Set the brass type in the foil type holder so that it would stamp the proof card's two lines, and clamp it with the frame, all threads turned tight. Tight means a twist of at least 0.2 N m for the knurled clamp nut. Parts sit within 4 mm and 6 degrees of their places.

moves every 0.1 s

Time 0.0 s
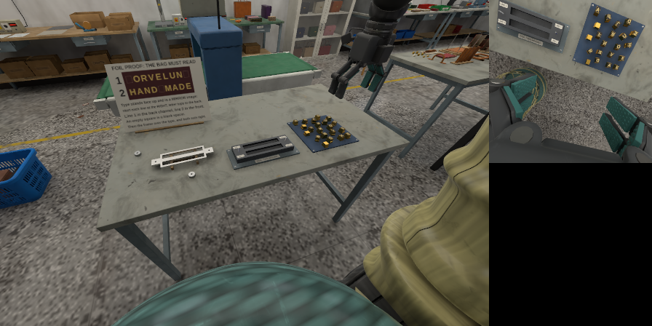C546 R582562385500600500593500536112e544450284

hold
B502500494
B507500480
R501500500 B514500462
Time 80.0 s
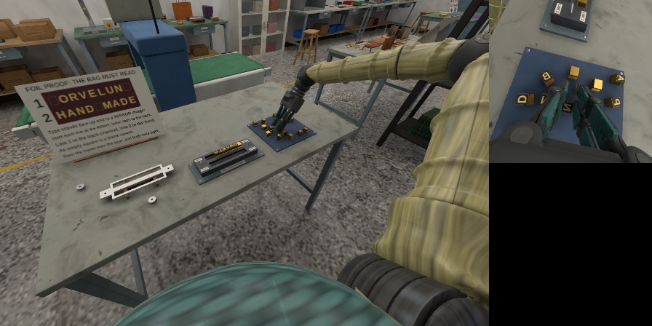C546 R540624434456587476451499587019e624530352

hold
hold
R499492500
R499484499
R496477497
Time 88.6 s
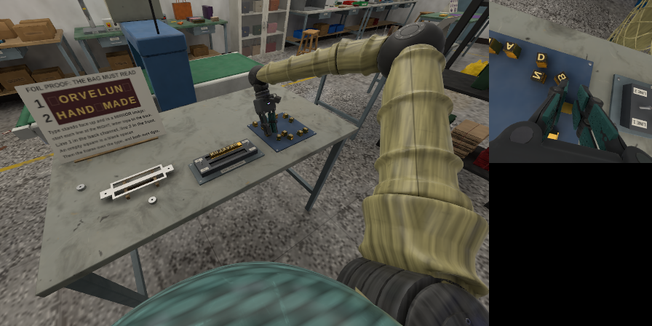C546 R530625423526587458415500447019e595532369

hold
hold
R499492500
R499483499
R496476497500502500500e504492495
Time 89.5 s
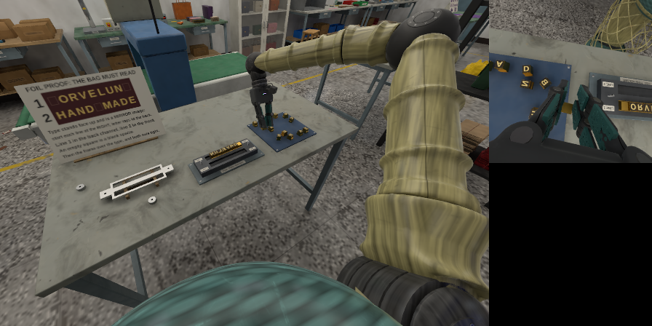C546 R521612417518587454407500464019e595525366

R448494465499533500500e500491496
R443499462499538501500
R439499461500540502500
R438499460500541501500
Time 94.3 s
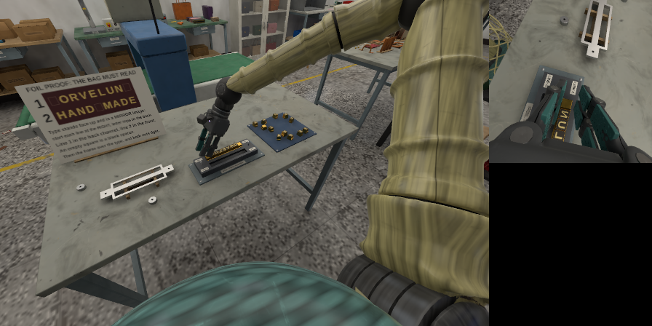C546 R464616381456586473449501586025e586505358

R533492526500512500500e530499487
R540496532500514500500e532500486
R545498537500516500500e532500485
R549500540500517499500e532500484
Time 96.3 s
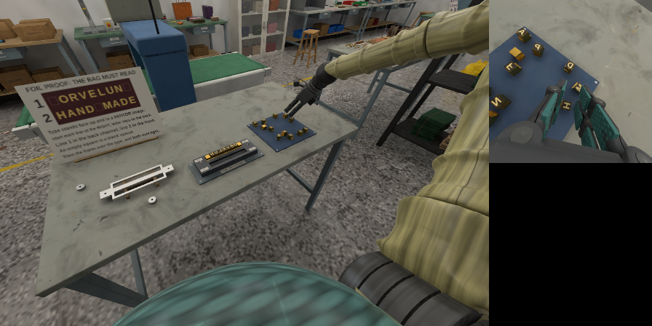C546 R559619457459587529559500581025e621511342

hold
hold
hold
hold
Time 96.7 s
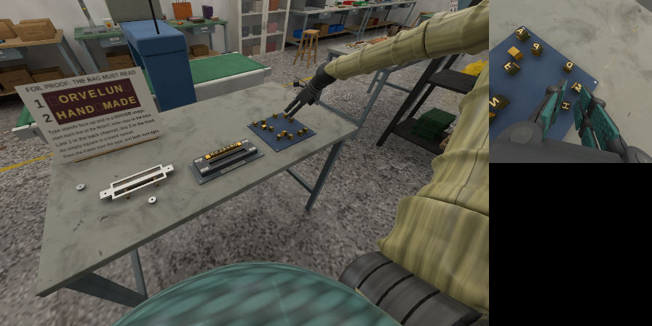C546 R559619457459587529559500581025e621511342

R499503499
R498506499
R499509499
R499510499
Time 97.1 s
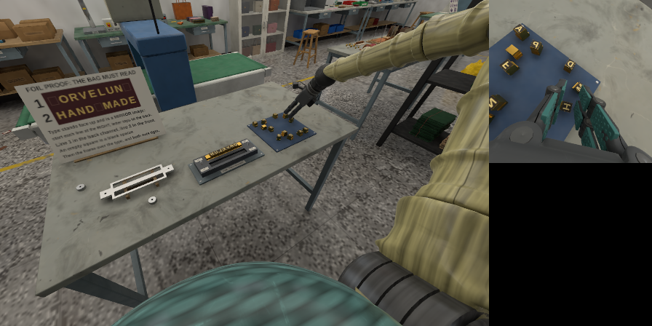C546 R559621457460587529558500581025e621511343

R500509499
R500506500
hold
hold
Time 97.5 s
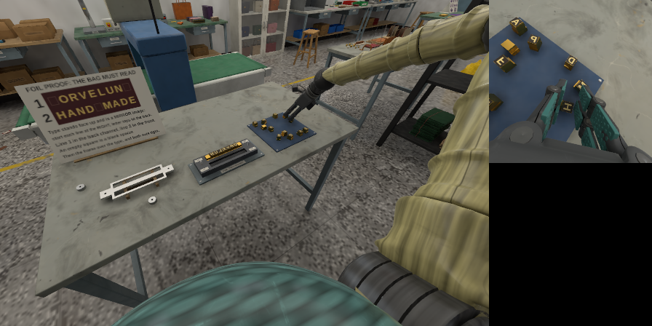C546 R559624457460587529558500581025e621513344

R499499499500500500475
hold
hold
hold
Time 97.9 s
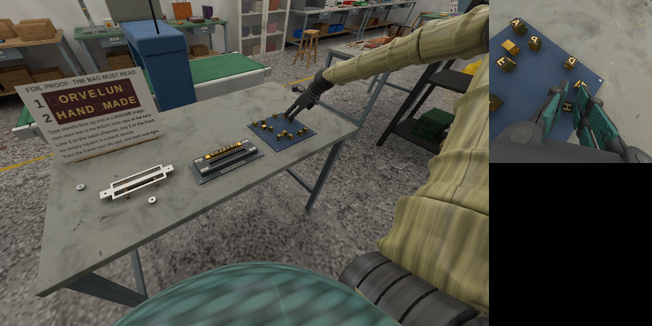C546 R559624457460587529558500581019e621513344

hold
hold
R500492500
R499483499
R496476496500499500500e502492492
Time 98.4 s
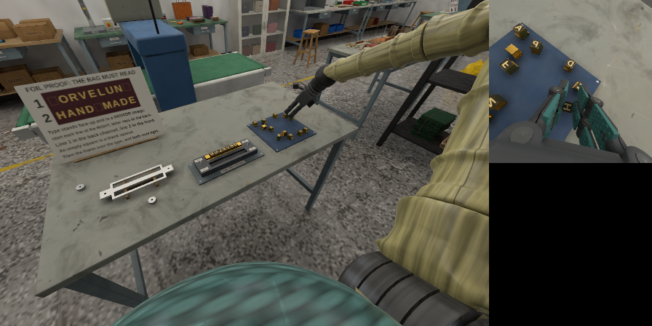C546 R558620457459586529558500581019e621511343

R491475491499496500500
R480476480499489500500
R468480467500483500500
R458487456500478500500
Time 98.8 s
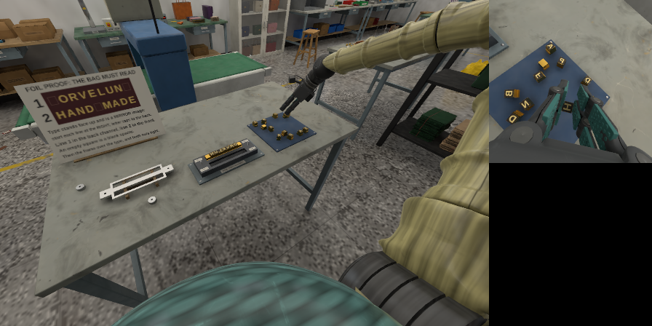C546 R548611446455587521542500591019e623508338

R452494449500474500500
R447499445499471500500
R445501441499469500500
R444500439499469500500
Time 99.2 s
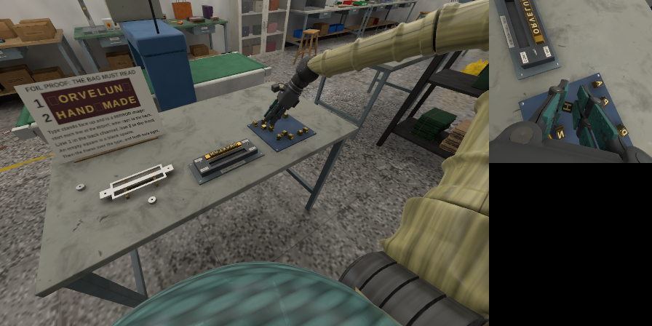C546 R526610422451587501501500600019e624508337

R445499440500469501500
R448500443499470501500
R452503447499473501500e485506517
R458505454499477501500
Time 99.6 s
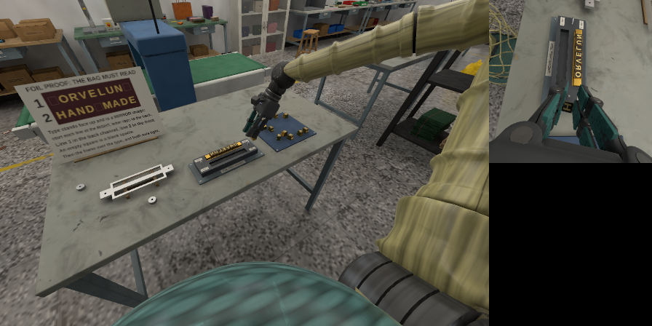C546 R505611398454587481460500592019e619509343

R466506463499481501500
R479506476499487501500
R489506488500494500500
R496503496500498500500
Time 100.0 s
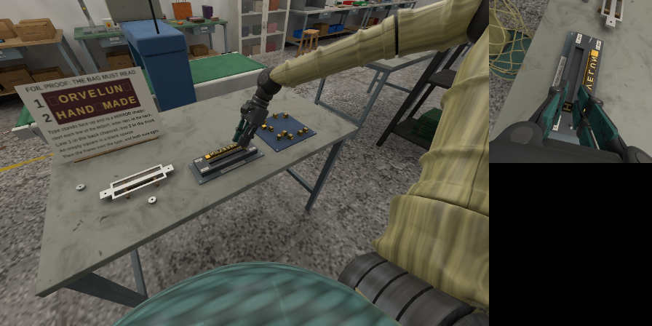C546 R497613390458587473446500584019e613509347

hold
hold
hold
R500500499
R500502499
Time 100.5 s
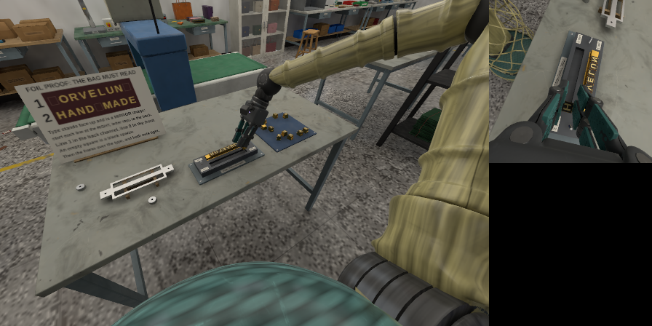C546 R497614390458587473446500584019e613510348

R500504499501500500500
R500505500
R500505500
R500505500
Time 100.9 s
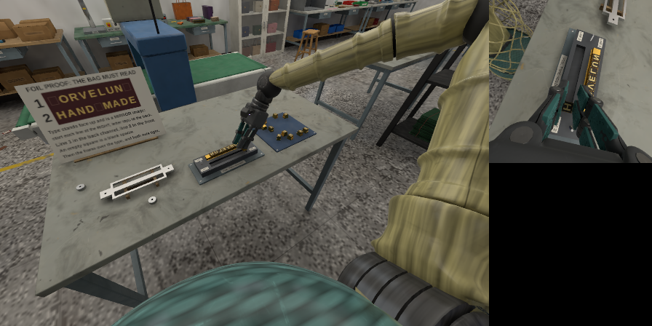C546 R497616390458587474446499584019e612510348

R500505500
R500505500
R499505500
R499505499
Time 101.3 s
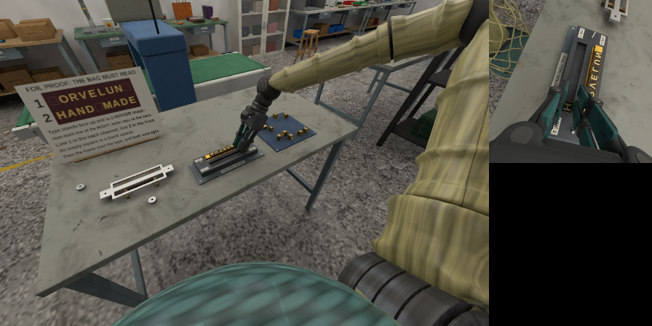C546 R497618390458587474446500584019e612511349

R500505500
R501504500
R502503501
R501502501
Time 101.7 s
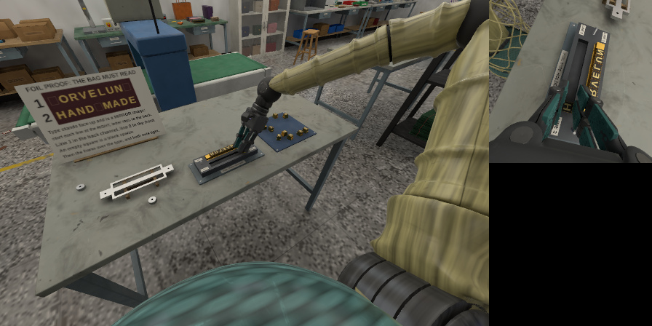C546 R498620390458587474446499584019e612512350

R500501500
hold
hold
R500500500
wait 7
R500500500500500500510
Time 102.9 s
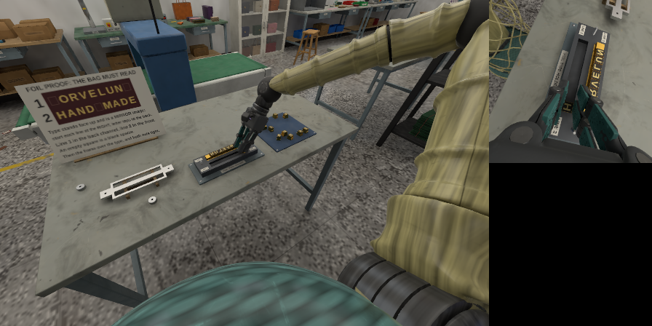C546 R498620390458587474446499584019e612512350

R500500500500500500506
hold
hold
R499499499
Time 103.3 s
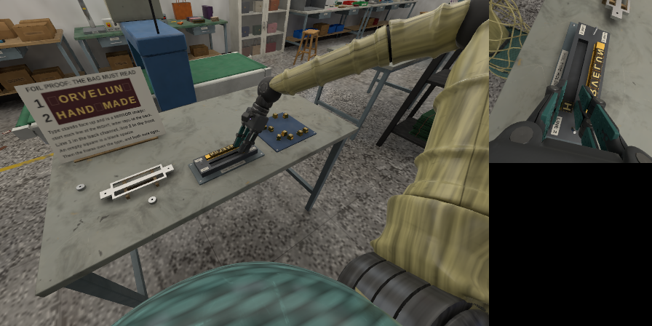C546 R498620390458587473446500584025e612512350

hold
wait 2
R500497500
R500493500
R501489504
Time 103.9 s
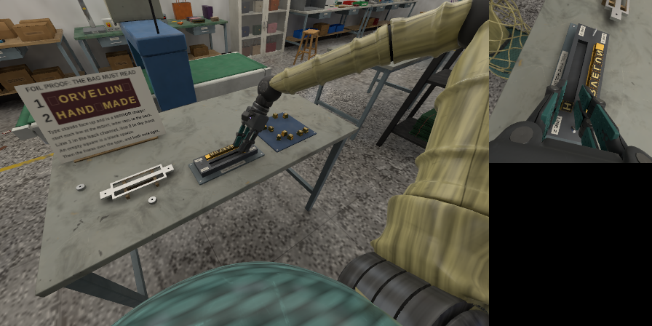C546 R498619390458587474446499584025e612512349

R502488511
R506488527
R511490543
R514494556
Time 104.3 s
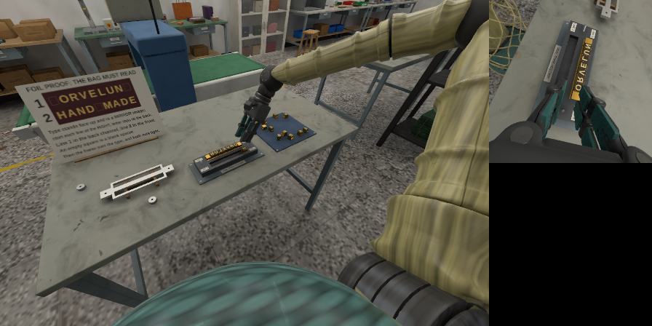C546 R501614401458587474446499584025e612513351

R516499564500501500500
R516502567
R516504565500501499500
R514507558
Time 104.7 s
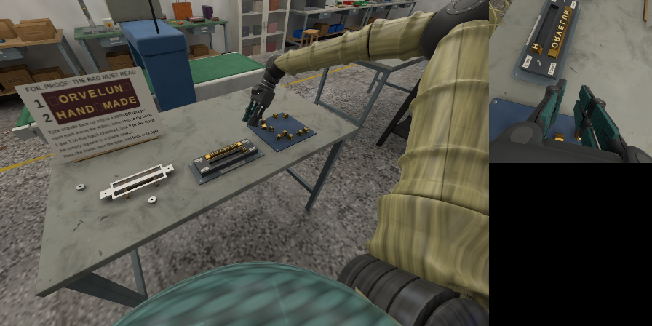C546 R508614430458586473447500585025e604520359

R512510548501501500500
R508510530
R503509514501501500500
R500505504
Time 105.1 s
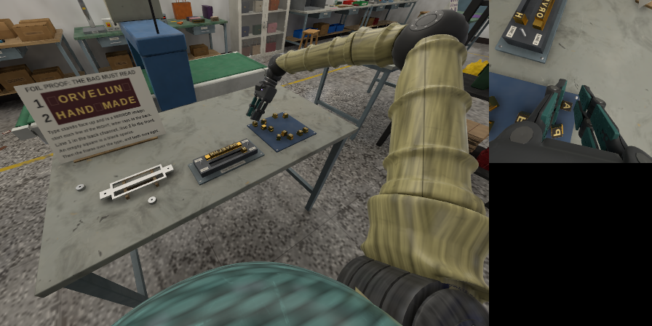C546 R511618444457586473447500585025e598527365

hold
hold
hold
R499503499500501500500
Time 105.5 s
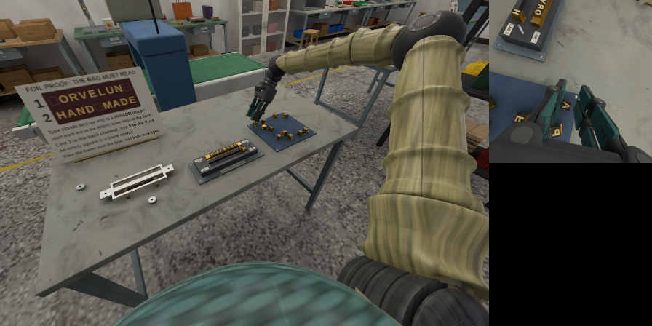C546 R511619444457587474448500585025e598527365

R498506499
R499510499
R499511499
R500509499
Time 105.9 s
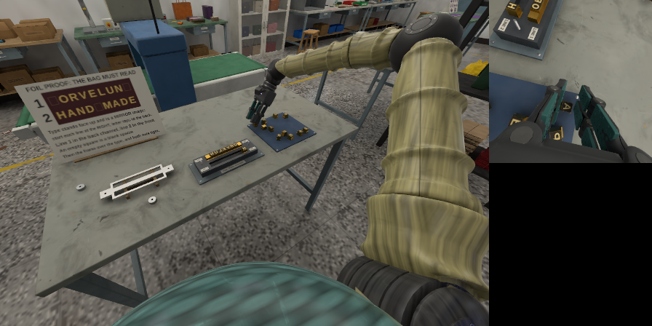C546 R511623444457587474448500586025e598528366

R500505500
R500502500
hold
R499500499500500500475
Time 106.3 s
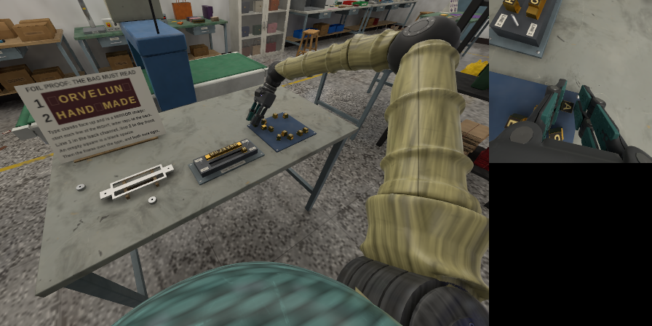C546 R511624444457587474448500586025e598529366

hold
hold
hold
hold
hold
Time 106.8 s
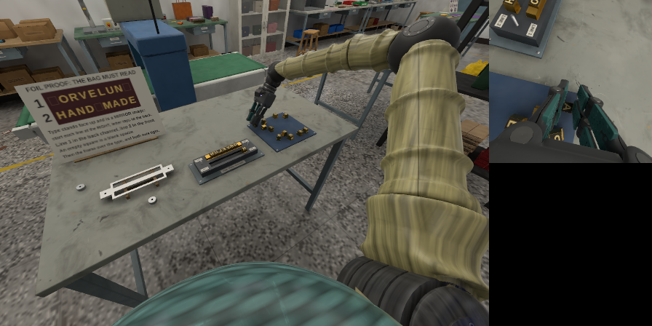C546 R511624444457587474448500586019e598529366

R500492500
R499484499
R498477495
R496474488
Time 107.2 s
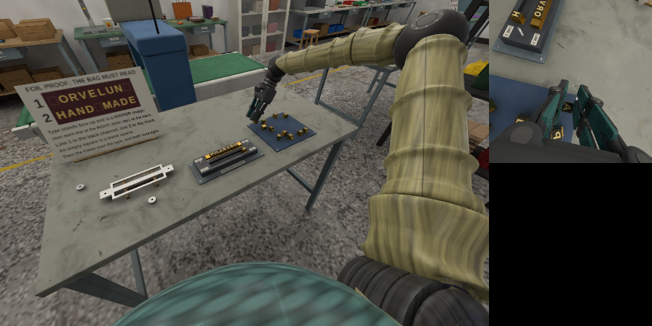C546 R511617443457587474449500586019e599526365

R491475471e514483486
R485479454500499500500
R480486440
R477494432499498500500
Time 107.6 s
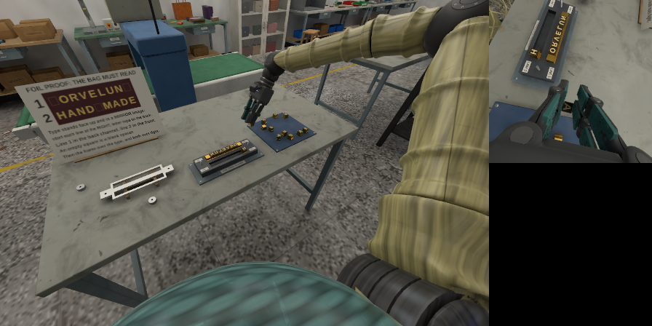C546 R504610422457587475448499585019e606518357

R477500428499498500500
R478502430
R480503438499499500500
R483505448499498500500
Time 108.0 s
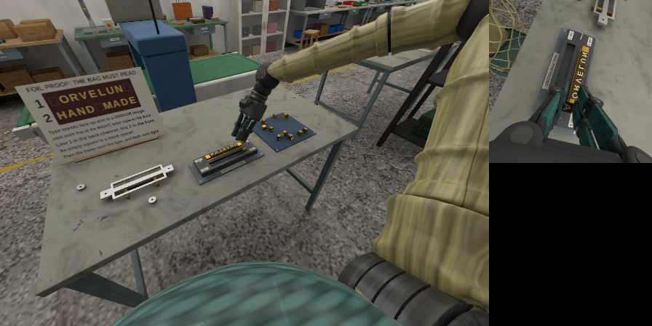C546 R495612394458587474446500584019e610510350

R489506467
R495505485
R499503496
hold
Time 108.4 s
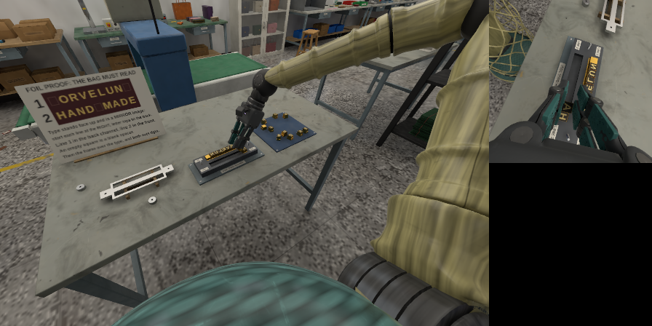C546 R493613387458586473446500584019e610508348

hold
hold
R499501500
R499504500501500499500
R499505500
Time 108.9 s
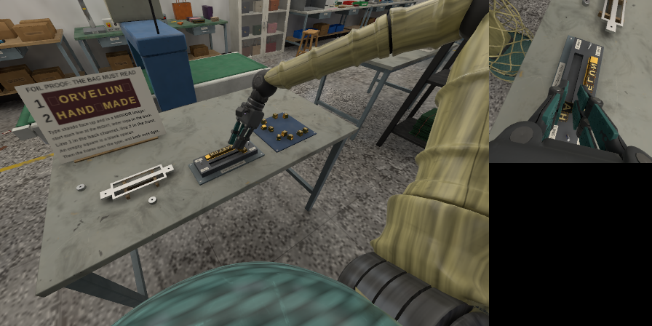C546 R493614387458587473445500584019e609508349

R499505499501501499500
R500505499
R500505500
R500505500
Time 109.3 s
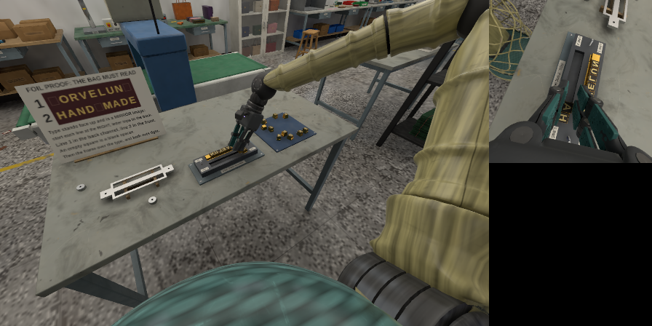C546 R493617387459587474446500584019e608508349

R500505500
R500505499
R499505499
R500505500
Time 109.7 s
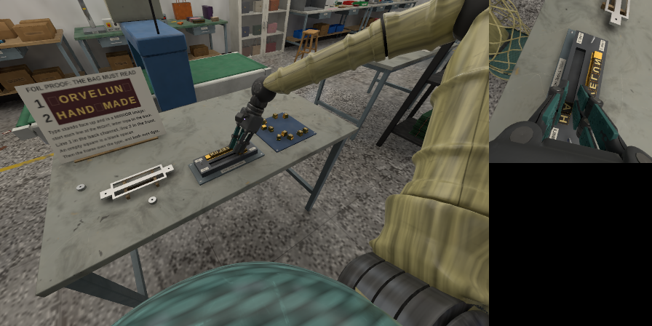C546 R493619387459587474446500584019e608509350

R501504501
R502503501
hold
hold
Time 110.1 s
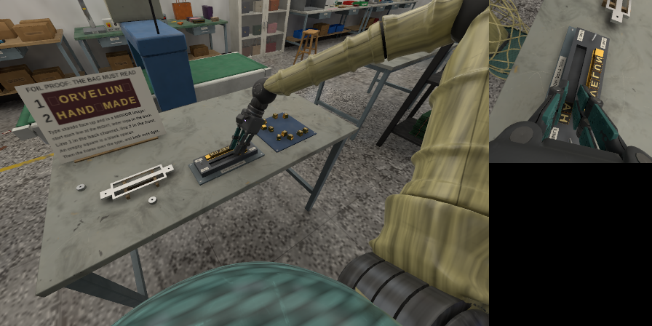C546 R494620388459587474446500584019e608510351

hold
R499501500500500500510
R499501500500500500506
hold
hold
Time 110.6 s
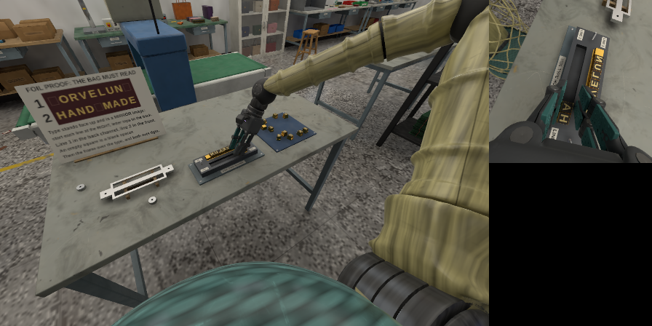C546 R494621388459587474446500584025e608510351

hold
hold
R500496500
R501491500500499500500
R503488501500497500500
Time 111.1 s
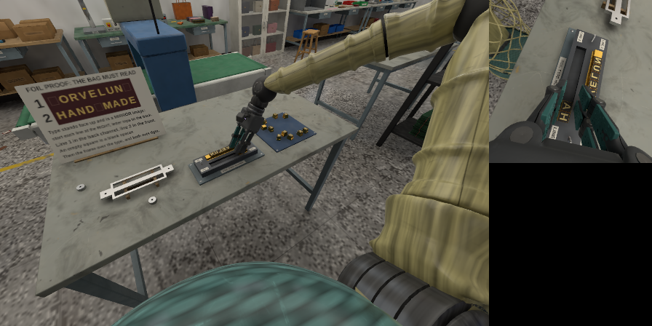C546 R494618388459587474445499584025e608509350

R508488504500493500500
R520489513500483500500
R533490521500473500500
R545495528499465499500
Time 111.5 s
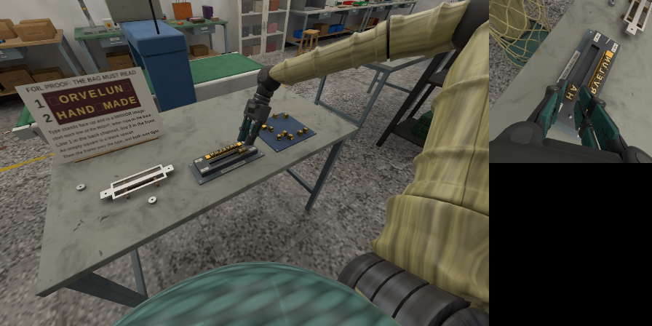C546 R505614394468587463423499564025e612514351

R552498532499459499500
R555500535499455499500
R558500537500453499500e489517516
R557502537500454499500e488514514
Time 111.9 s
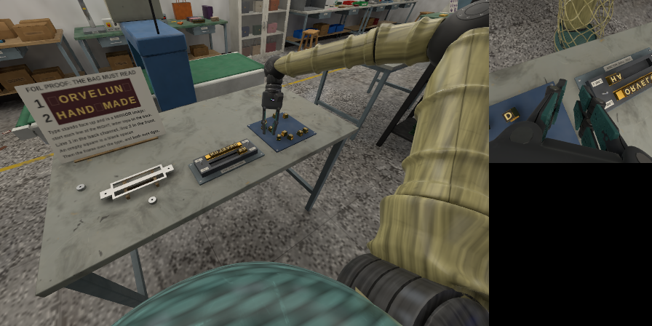C546 R529614410498587451400499503025e611522357

R554504535499457498500e488511512
R547507531499462498500
R538509526500468498500
R524510517501479499500
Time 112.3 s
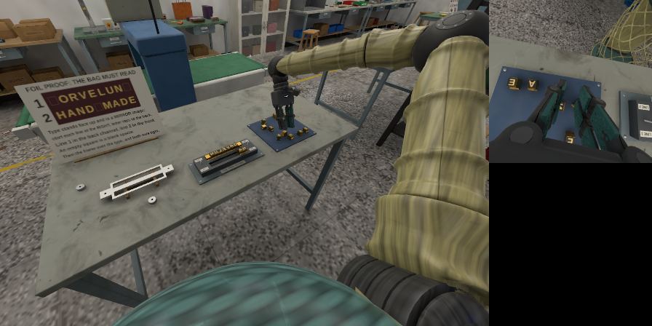C546 R548617422522587455411499453025e607526360

R510508508501490499500
R503505502
R500502500500499499500
hold
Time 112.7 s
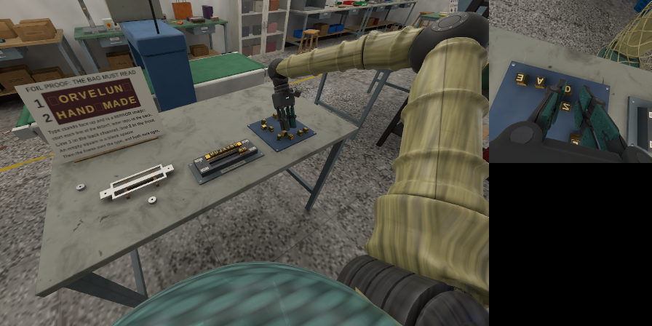C546 R549619424525587457414500449025e607527361

hold
R500503500
R500506500
R499510500
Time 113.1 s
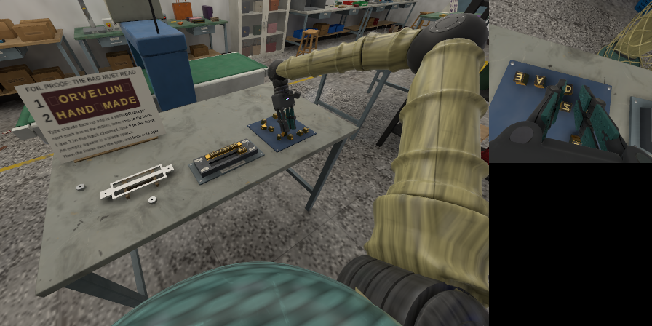C546 R549621424525587457414500449025e606527362

R499511500
R500509500
R500505500
hold
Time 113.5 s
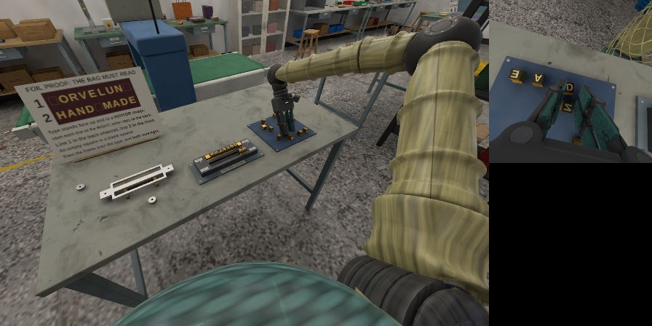C546 R549624424525586457414500449025e606529363

hold
R499500499500500500475
hold
hold
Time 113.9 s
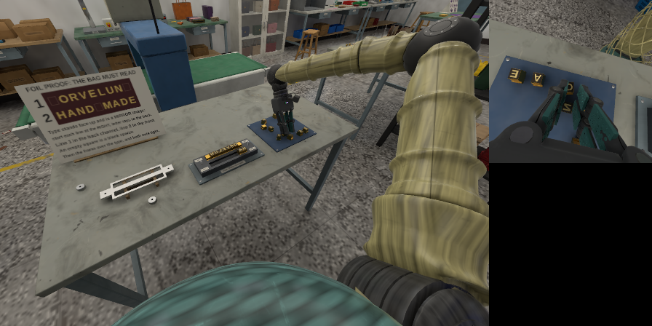C546 R549624424525586457414500449019e606529363

hold
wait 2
R500492500
R499483499e504496496
R496476497500502500500
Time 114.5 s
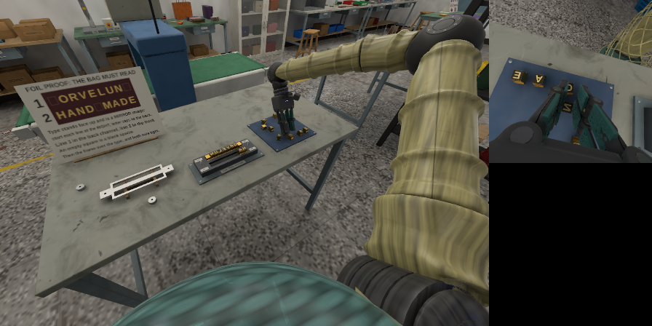C546 R549621424525587457414500449019e606528362

R490474493500507500500
R476476484500517500500
R462480474500527500500
R450487466500535500500
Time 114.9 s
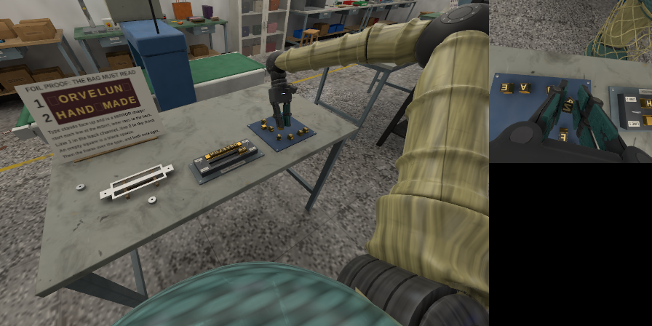C546 R540611417515587453404500471019e607523359

R443494462500541501500e509492491
R439499460500546501500
R437500459499548502500
R438500460499546502500
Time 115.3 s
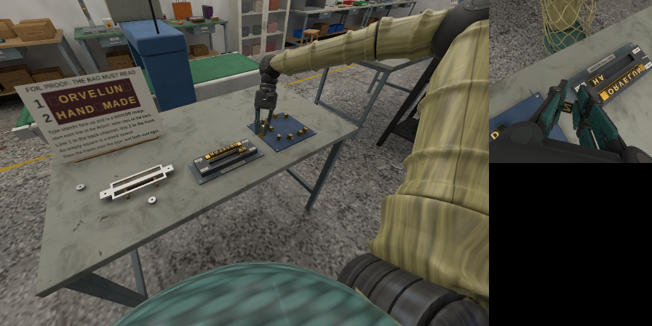C546 R514611400484587453406501534019e610518355

R441500463500543501500
R449503468500538501500
R459505474500532501500
R474505484500521501500
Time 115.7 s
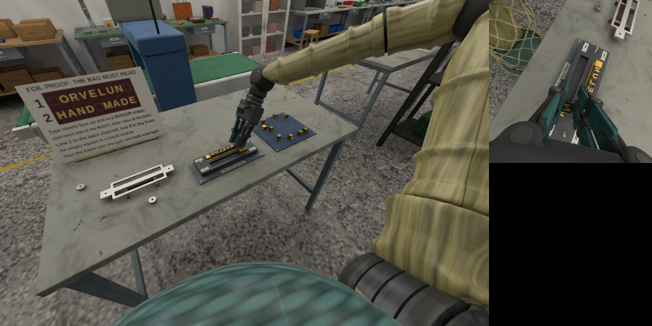C546 R492612387461587469439501579019e608508350

R488505493501510501500
R496503498
hold
hold
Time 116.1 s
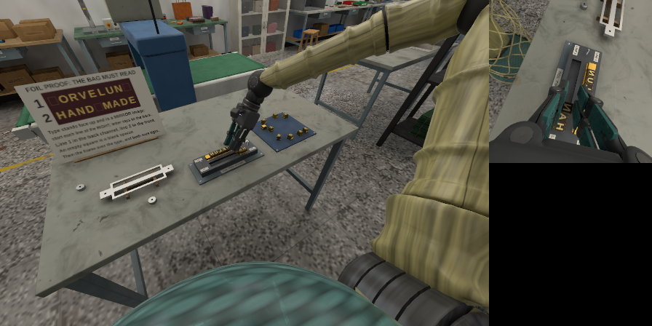C546 R489613385458587473446500584019e606506349

R499500499
R500502500499501500500
R500505500
R500506500
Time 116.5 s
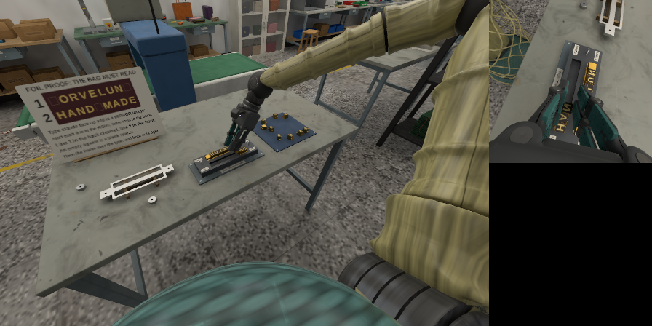C546 R489614385458586473447501585019e606507350

R499505500
R499504500
R500505500
R500506499
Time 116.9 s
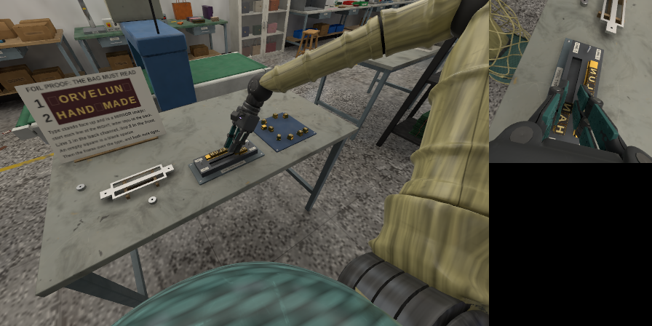C546 R489617385458586473447501585019e606508351

R500506499
R500505500
R500505500
R500504500
